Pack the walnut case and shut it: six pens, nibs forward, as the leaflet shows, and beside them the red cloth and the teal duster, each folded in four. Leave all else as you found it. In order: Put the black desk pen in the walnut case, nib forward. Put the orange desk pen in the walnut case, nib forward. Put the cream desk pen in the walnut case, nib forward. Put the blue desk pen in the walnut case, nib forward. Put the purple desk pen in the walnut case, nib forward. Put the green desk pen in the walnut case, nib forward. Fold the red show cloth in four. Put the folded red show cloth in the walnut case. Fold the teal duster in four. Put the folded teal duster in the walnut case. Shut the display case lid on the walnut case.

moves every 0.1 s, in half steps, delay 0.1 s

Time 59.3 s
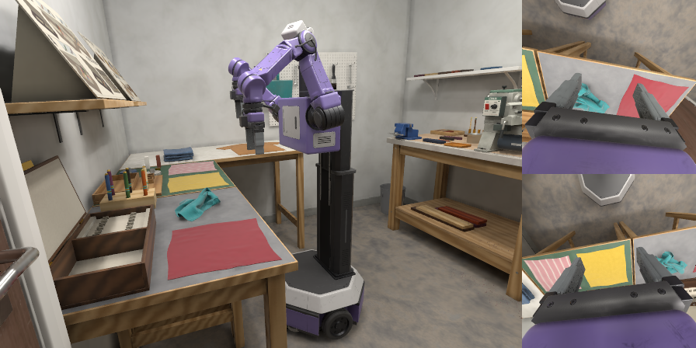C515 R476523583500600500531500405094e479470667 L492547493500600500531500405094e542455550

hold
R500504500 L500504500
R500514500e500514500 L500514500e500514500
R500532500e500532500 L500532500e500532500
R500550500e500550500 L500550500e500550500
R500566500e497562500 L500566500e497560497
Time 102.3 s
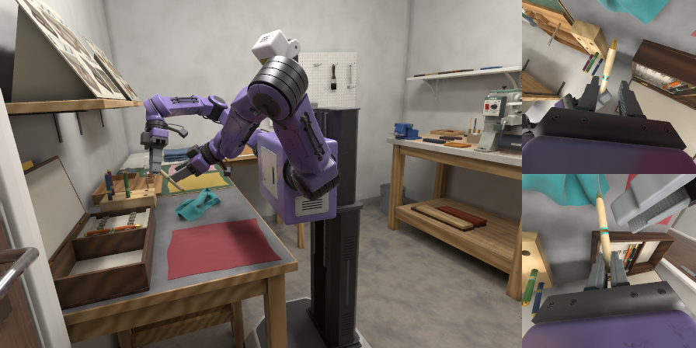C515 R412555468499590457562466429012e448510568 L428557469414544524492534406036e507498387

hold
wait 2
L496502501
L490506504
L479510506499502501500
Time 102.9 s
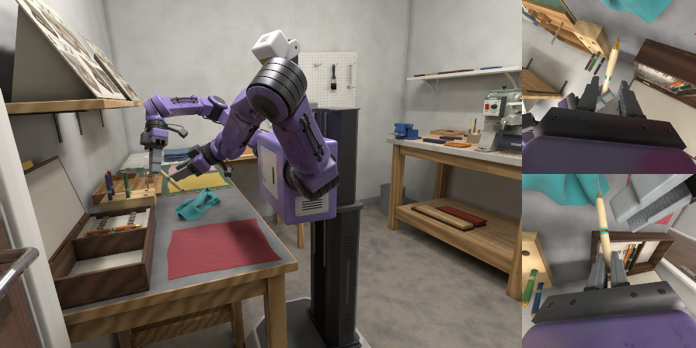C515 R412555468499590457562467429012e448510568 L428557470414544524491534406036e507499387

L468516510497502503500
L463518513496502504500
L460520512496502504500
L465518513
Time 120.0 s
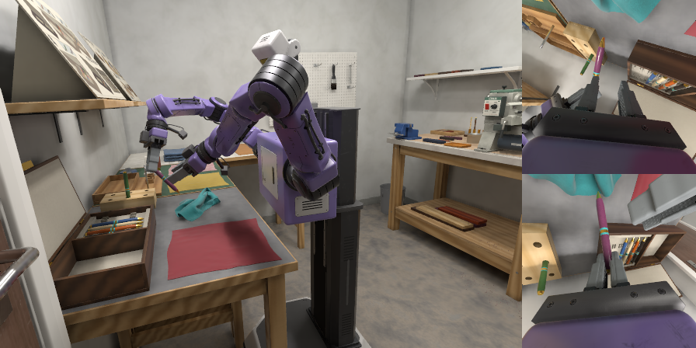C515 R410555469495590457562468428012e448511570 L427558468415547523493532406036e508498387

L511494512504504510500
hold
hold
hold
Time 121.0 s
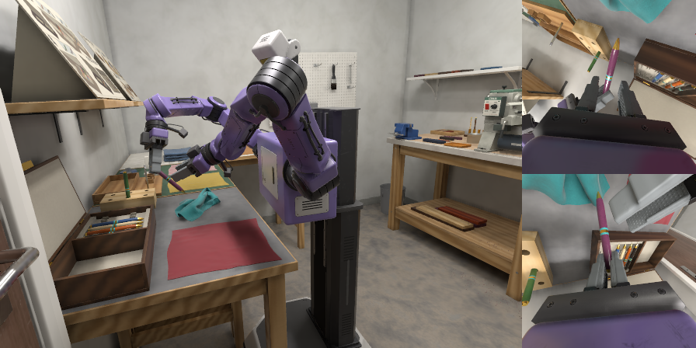C515 R412555468498590457562467429012e447511568 L427558470414544524491533406036e506498387

L458520511
L457522512
L463518510499502501500
L473516509
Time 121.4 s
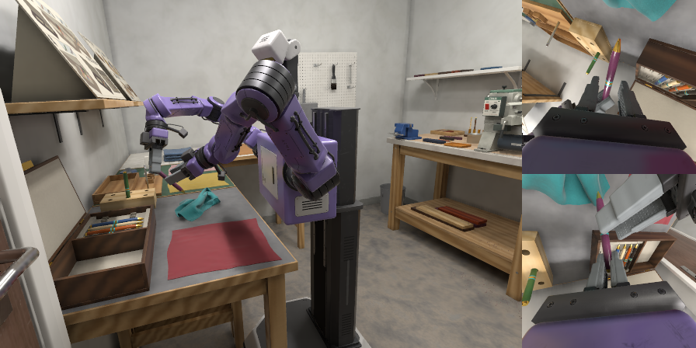C515 R412555468498590457562467429012e447511568 L421561471413544524490532406036e500500390

hold
hold
hold
L500500500500500500470
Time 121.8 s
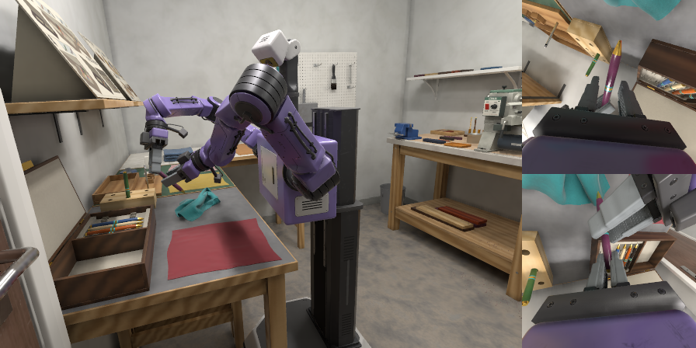C515 R412555468498590457562467429012e447511568 L419562472413544524490532406036e498500391

hold
hold
hold
R500500500500500500518
hold
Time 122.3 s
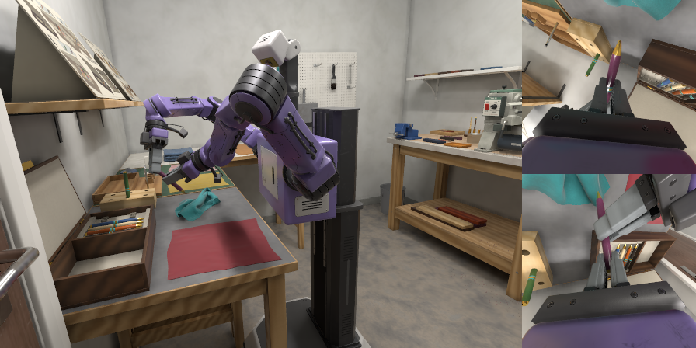C515 R412555468498590457562467429014e447511568 L419562472413544525490532406012e498500391

hold
hold
R500496503
R501478516
R496458534 L499500499
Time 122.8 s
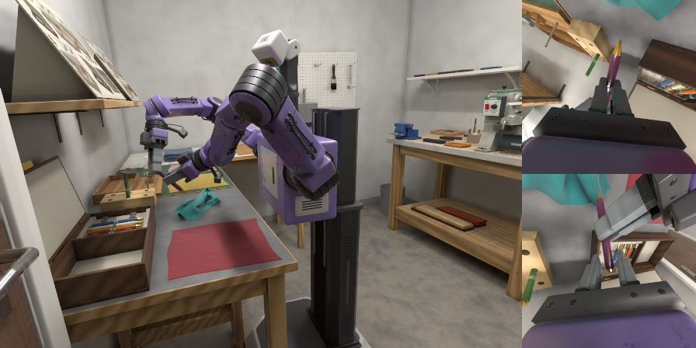C515 R412554468498590457562467429030e447511568 L419562472413544524490532406012e498500391

R479448554498506510500 L496502496499498496500
R462452568498510521500 L491504490496496490500
R443474568496516534500e529506561 L484508479493492477500
R434494564495518539500e526512561 L477512469490488468500
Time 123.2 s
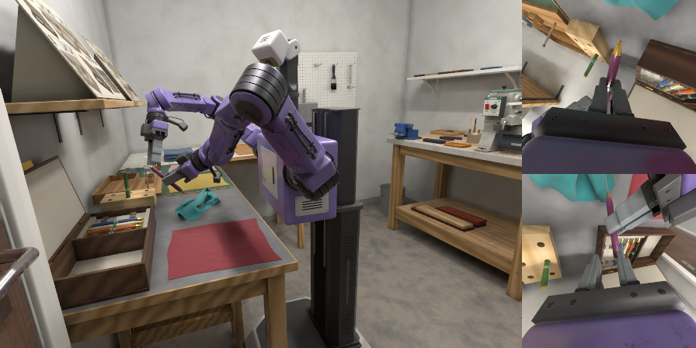C515 R406547477487589456561472426030e451510575 L418563470416549522494531405012e499500391

R428510558495520545500e522518559 L472514461488486460500
R427518553495522545500e520520555 L468516456488484454500
R426520552495522548500 L468516456485484451500
R426520552494522546500 L468516456487484450500
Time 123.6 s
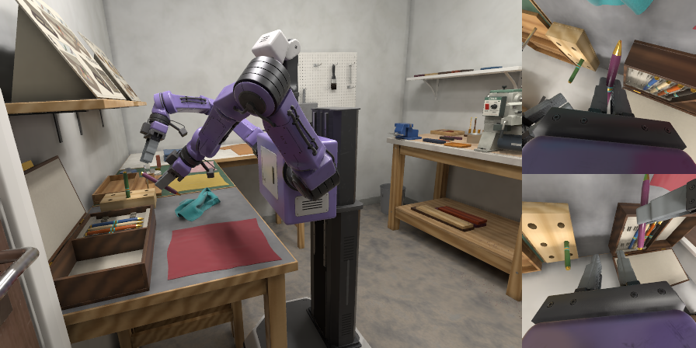C515 R395550486462581456558484420030e454513583 L413565464428568511508524403012e500496395

R427518553494520546500 L469516455485484448500e464514517
R428518552494520546500 L469516455485484448500e454522515
R430516551494520546500 L468518453487484447500
R436516548495520545504 L465520453487486447500
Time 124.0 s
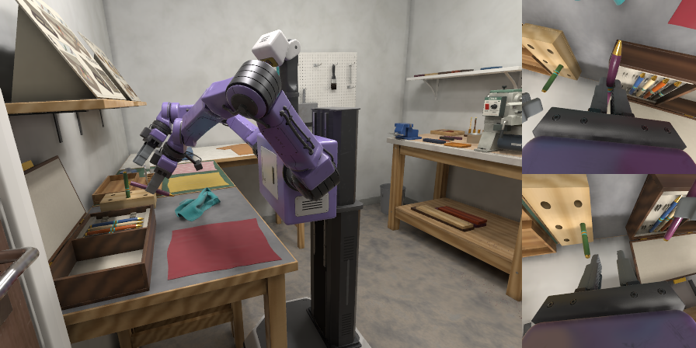C515 R384553493440568459552494415030e457516590 L408568457447585500521513403012e494499398

R447512540496516537500 L457524450490486447500
R460510531496512528500 L447528445491488449500
L429538443495490453500
R487504509 L416544441499494457500e414578536
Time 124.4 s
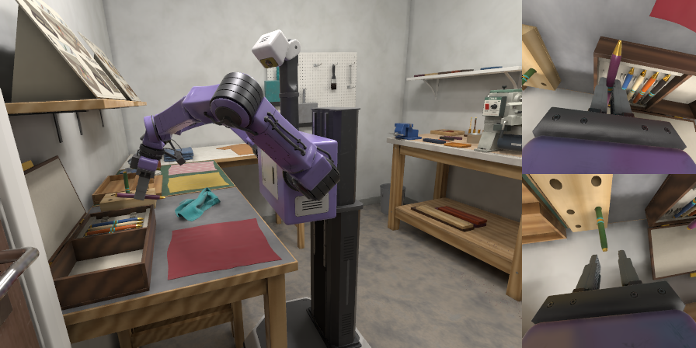C515 R378554498428558461547499412034e458519593 L400572449472596494529502404012e484505403

L421544450501496469500
R499500501501500501500 L435536462502498479500
L459522476
hold
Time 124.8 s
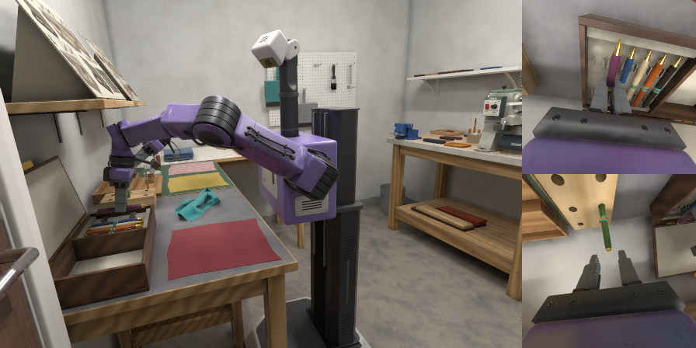C515 R378554498428558462547500412034e458519593 L391577443483598494530500405012e474515407

hold
hold
hold
hold
R496504498 L500512500
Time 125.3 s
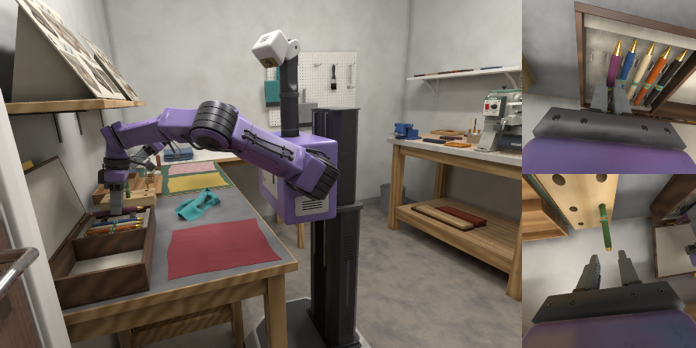C515 R378554498428558462547500412034e458519593 L390578443483598494530500405012e473516408

R490512495 L501522501
R482524489 L501532501
R472536485 L500534500
R467544482 L500528500
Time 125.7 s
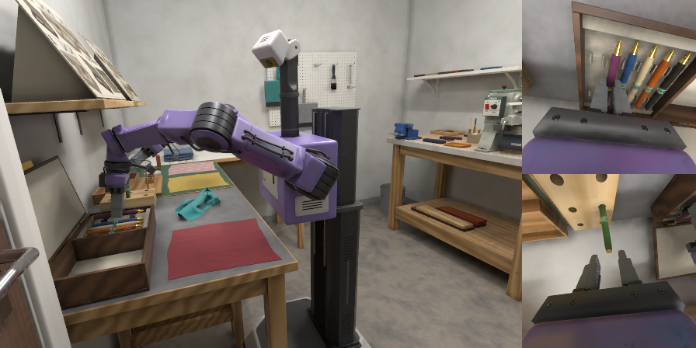C515 R376557497428558462547500412034e456519591 L390581443483598494530500405012e473517407

R464548481 L500522500
R470542485
R477532486
R486518491
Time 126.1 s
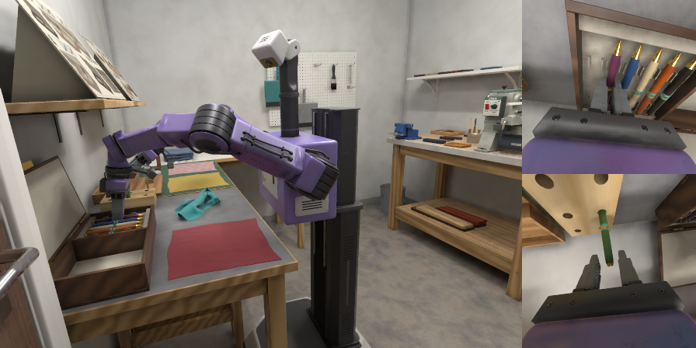C515 R371563494428558462547500412034e452520588 L390584443483598494530500405012e472517407

hold
hold
R500500500500500500472 L500502500501500499510
R500500500 L500502500501500499505
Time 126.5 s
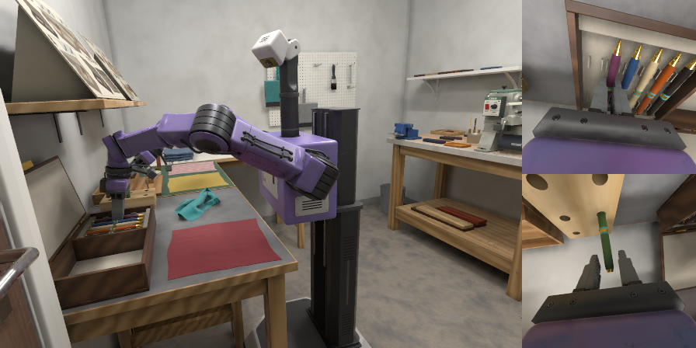C515 R370564494428558462547500412015e451520587 L390584443483598495530500405020e472517407

hold
hold
R500498500 L501498499
R500484500 L501484499
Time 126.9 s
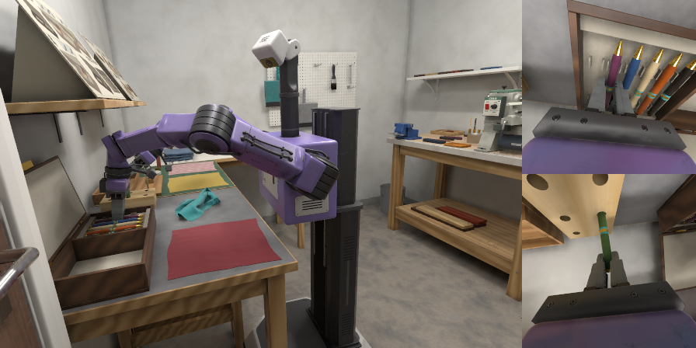C515 R370564494428558462547500412012e451520587 L390584443484599495530500405017e472518407

R500468500e506496503 L503466500499500501500
R500440500e510488502 L512440508498500504500
R507422499e513482502 L529420517497500511500e533454492
R536426497500498494500 L555418534495500521500e558434477
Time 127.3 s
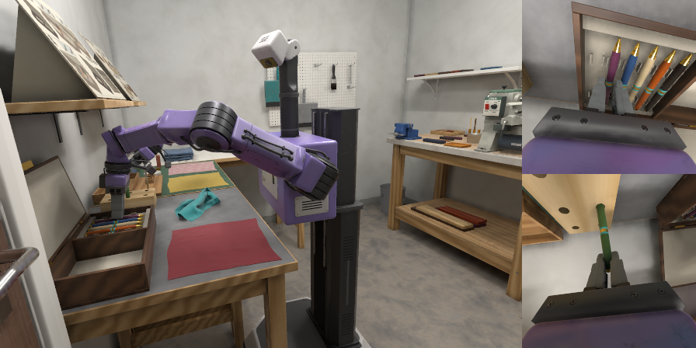C515 R370556494428558462547500412012e453518587 L392576444481598494530500405017e474514407

R567444490501494486500 L580428546494502532503
R590470474503488473500 L590444553498504540500
R594490457504482463500 L588456555504508545500
R590504442508478455500 L578466553508512547500
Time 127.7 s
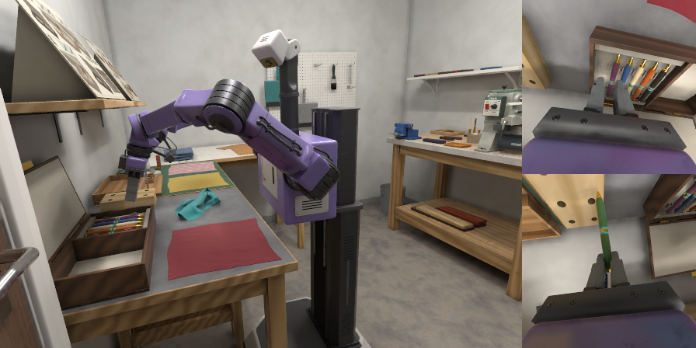C515 R381551492435565459550496414012e456515588 L402568450465593493529503404020e486503403

R585510433506478451500 L569474548512514549506e584458458
R585512430506476451500 L562478544514516547500
R584512431506478451500 L559478544516516547500
R585510433506476451500e471492448 L558478542516518547500
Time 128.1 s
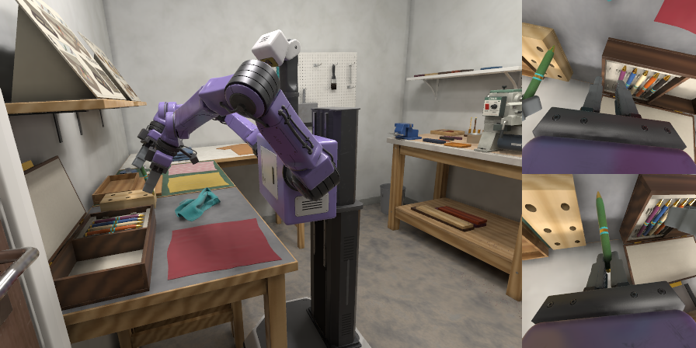C515 R393553482458579456557486419012e454512581 L412564457442582501520515403026e498497397

R585508433505478449500e467496443 L558478542516518545506
R584508434505478449500 L556480541516518545500e551492470
R579508438505478452500 L556480541516518545500e534508460
R567506449505482461500 L556480541516518545500e515524451
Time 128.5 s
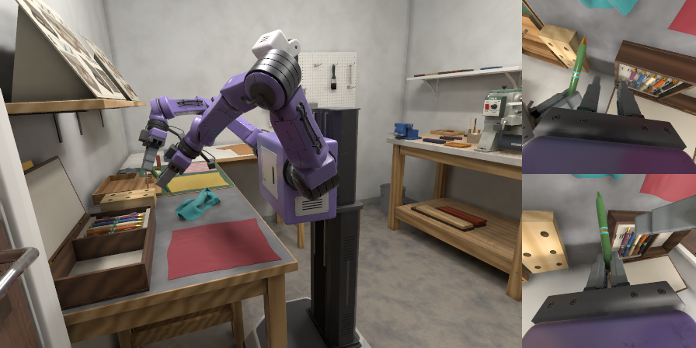C515 R407554471487589456561472426012e449511573 L421560464424563514505527404032e507494393

R551504461504486472500 L552478539515516543504e502532449
R531502477501492483500 L544480533513514537500e496530460
R516500488 L533484527510510529500e494522473
L521488516
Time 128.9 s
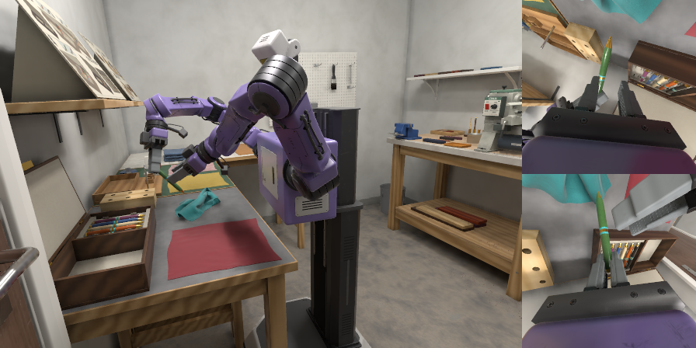C515 R412555467498590456562467428012e447511568 L427558468415548522493532406036e507498387

hold
hold
L501500501501500501500
L500500500
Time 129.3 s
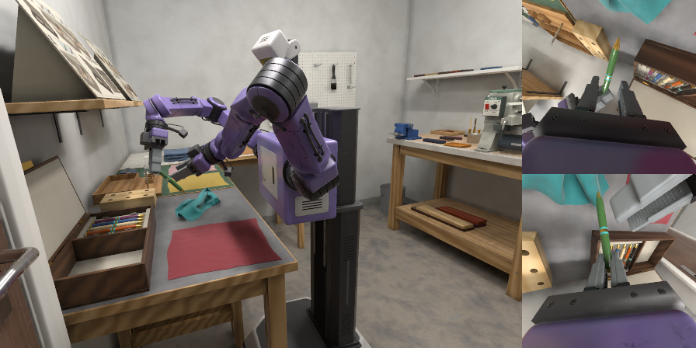C515 R412555467498590456562466429012e447511568 L428557469414544524491534406036e507499386

hold
hold
L496502501
L489506502499502501500
L479512506497502503500
